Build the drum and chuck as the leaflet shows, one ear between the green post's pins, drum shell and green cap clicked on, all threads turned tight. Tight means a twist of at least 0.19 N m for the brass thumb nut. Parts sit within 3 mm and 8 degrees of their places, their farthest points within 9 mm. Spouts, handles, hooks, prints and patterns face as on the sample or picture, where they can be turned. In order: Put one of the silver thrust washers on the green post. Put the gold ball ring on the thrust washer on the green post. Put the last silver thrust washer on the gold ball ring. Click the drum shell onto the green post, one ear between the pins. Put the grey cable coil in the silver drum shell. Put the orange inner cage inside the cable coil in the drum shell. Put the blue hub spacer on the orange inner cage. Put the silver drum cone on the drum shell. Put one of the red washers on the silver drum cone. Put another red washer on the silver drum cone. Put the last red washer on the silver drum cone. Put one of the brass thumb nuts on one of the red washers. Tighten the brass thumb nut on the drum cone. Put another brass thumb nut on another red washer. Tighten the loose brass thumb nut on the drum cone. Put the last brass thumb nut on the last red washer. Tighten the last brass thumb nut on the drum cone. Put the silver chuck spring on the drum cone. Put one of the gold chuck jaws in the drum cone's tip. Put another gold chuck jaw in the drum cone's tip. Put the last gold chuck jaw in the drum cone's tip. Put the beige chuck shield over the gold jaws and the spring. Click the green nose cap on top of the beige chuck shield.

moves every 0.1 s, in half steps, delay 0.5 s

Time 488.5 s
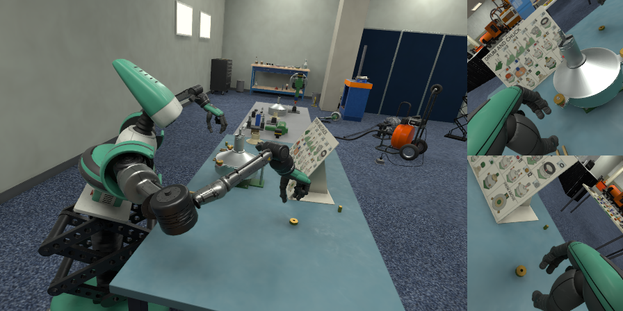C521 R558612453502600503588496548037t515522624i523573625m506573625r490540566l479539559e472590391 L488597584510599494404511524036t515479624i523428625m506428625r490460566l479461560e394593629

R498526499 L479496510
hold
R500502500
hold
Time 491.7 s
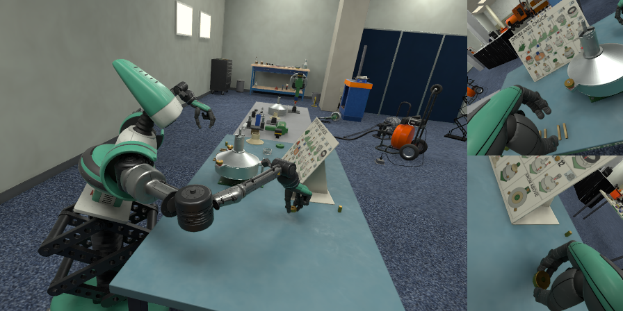C521 R566631470500600500580500560022t515528624i524565626m506564625r490540560l479540554e483594400 L473594592515598490401515498036t515479624i523428625m506428625r490460566l479461560e380603626

R471456594500464500500t502515496e529480565
R471454594502464501500r499501499e525476570
R470454595502464501500i498490497m500494498r499501499e522480575
R470456595500464500500r499501499e519482583
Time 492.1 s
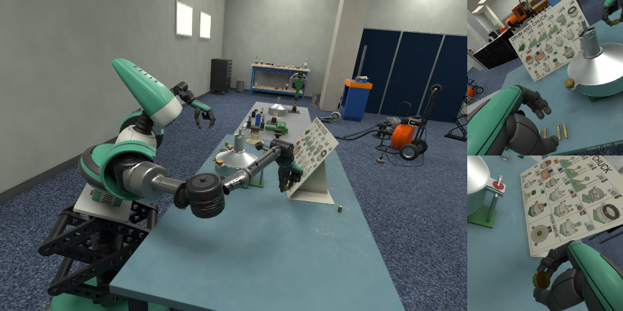C521 R560621487500600500564500577022t515528625i524565626m506564625r490541558l478541552e489590410 L473594592515598490401515498036t515479624i523428625m506428625r490460566l479461560e380602626

R471458594500464500500e515482589
R473460590500466500500e506480591
R474470581503476499500e503482579
R477482566503488499500
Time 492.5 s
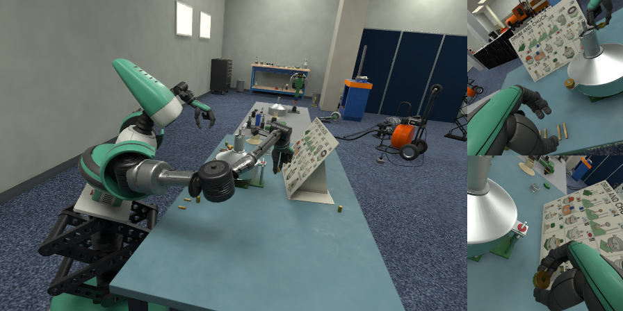C521 R554610510500600500537500593022t515528624i524565625m506564625r490542556l478542551e495586424 L473594592515598490401515498036t515479624i523428625m506428625r490460566l479461560e380602626

R486498539500496500500
R493512517
R498512506
R500504500
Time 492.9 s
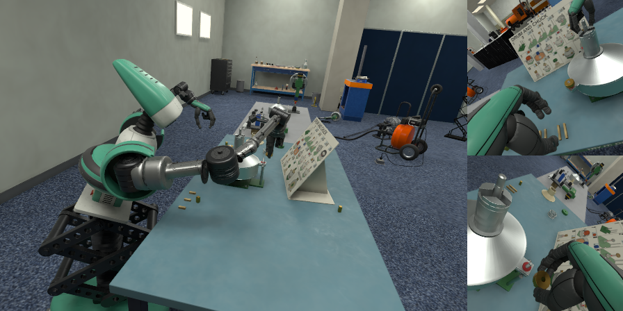C521 R548601530500600500512500599022t515528624i524565625m506564625r489542556l478542551e499582443 L473594592515598490401515498036t515479624i523428625m506428625r490460566l479461560e380603626

hold
hold
R498508496
R496518492499500502500
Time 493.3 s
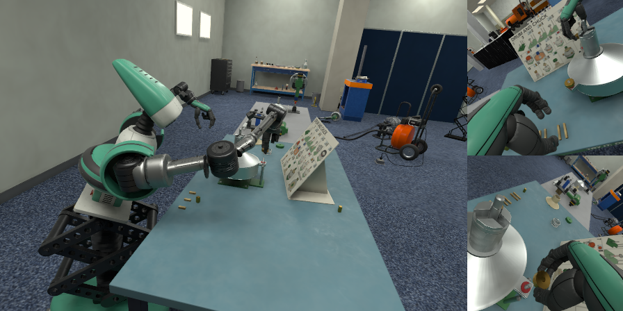C521 R545602538500600500509500600022t515528624i524565625m506564625r489542556l478542551e499581451 L473595592515598490401515498036t515479624i523428625m506428625r490460566l479461560e380602626

R496522492498500503500
R498520496
hold
R500502500
hold
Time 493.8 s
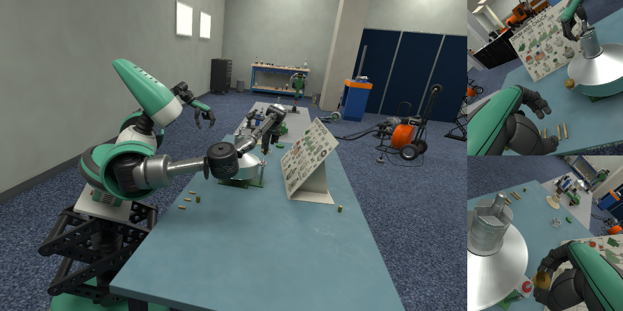C521 R545603538500600500509500600022t515528624i524565625m506564625r489542556l478542551e499582451 L473595592515598490401515498036t515479624i523428625m506428625r490460566l479461560e380602626

hold
R499504502m500495499r500501500
R499510502
R498512499
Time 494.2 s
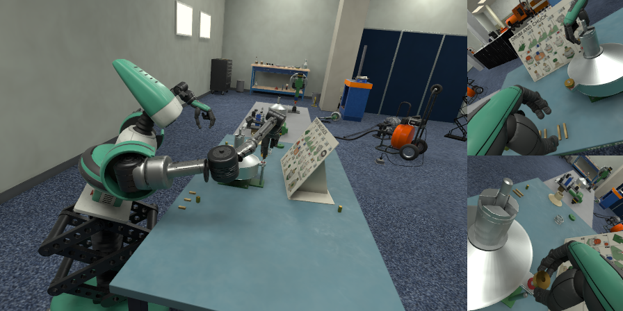C521 R545607537498600499509501600022t515528624i524565625m506564625r489542556l478542551e499584449 L473594592515598490401515498036t515479624i523428625m506428625r490460566l479461560e380602626

R498508499
R500504500
hold
hold
hold
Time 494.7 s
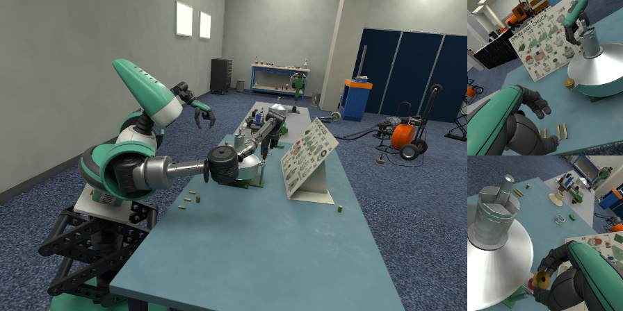C521 R545608537498600499509501600022t515528624i524565625m506564625r490543556l478542551e499584449 L473595592515598490401515498036t515479624i523428625m506428625r490460566l479461560e380602626

R498506499
R498512499
R500512500
R500510500t501512497i499492498m500496498
Rt500504499i500497499m500499499
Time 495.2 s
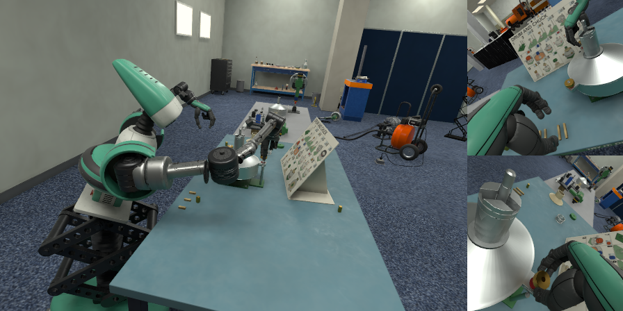C521 R545609537498600499509501600022t515528624i524565625m506564625r490543556l478542551e500585449 L473595592515598490401515498036t515479624i523428625m506428625r490460566l479461560e380602626

Rt500499500i500501500m500501500
Rt500499500m500501500
Rt500498500i500502500m500502500
Rt500498500i500502500m500503500
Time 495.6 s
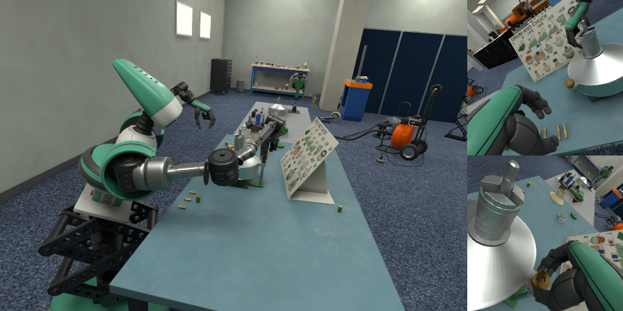C521 R545611537498600499509501600022t515528624i524565625m506564625r490543556l478542551e500586448 L473595592515598490401515498036t515479624i523428625m506428625r490460566l479461560e380602626

Rt500496500i500504500m500505500r500499501l500499501
Rt500498500r500498504l500500503
Rr500499503l500499504
Rr500499507l501497504
Rt500498500i500502500m500502500l501498505
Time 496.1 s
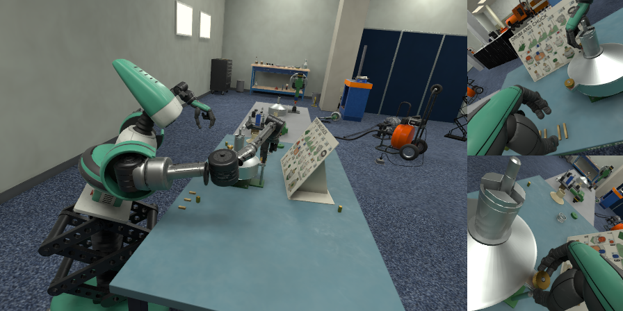C521 R545612537498600499509501600027t515525625i524567626m506566625r490543556l478542551e500587448 L473595592515598490401515498036t515479624i523428625m506428625r490460566l479461560e380602626

hold
Rm500501500r500500502
Rr500500502l500500502
hold
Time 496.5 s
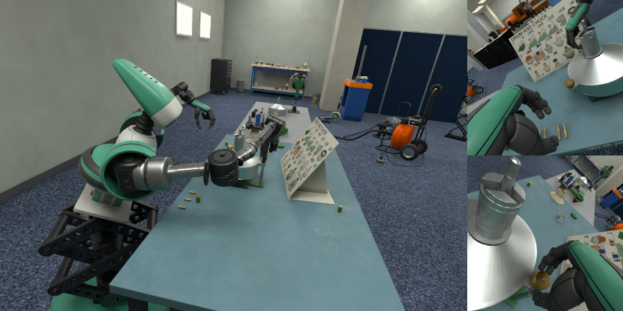C521 R545612537498600499509501600033t515523625i524571626m506571625r490541560l478541554e500587448 L473595592515598490401515498036t515479624i523428625m506428625r490460566l479461560e380602626

hold
R498496489501500498500t501500500l501500500
R499494480502500497500
R512496479
R528498483i499498500
R533500479i499495499
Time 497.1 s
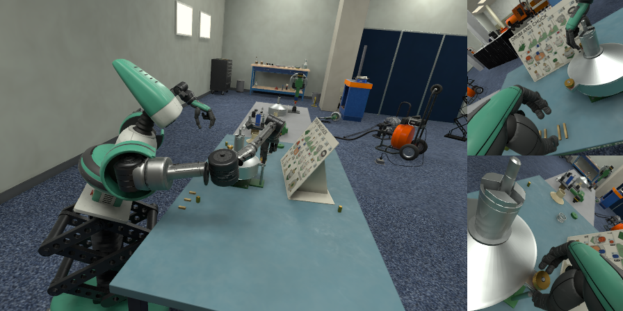C521 R545612537498600499509501600036t514521625i524572626m506572625r490541566l478539559e500587448 L473595592515598490401515498036t515479624i523428625m506428625r490460566l479461560e380602626

R525502473i498492499
R510500471i499490498e497496479
R493500471i499490498
R477498477i500492499
